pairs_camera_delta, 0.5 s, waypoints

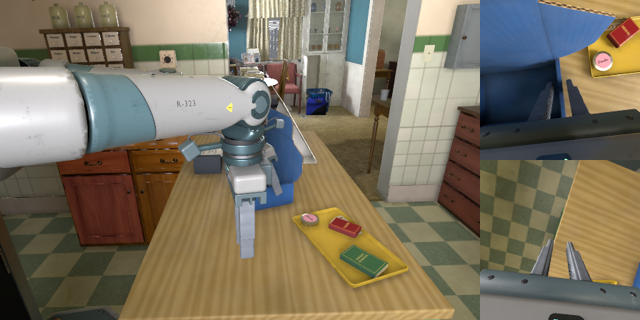R 9 151 545, 3 92 39, -17 -38 91, 29. L 112 89 957, 37 83 43, 33 31 -89, 30. Base. Camera 523, -3 -92 -39

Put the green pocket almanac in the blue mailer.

R: position x=+0 y=+0 z=+0 | L: position x=+0 y=-16 z=-6 rotation rx=-0.2 ry=+0.1 rz=-0.3 | base forward=+0 left=+0 turn_left=+0.0
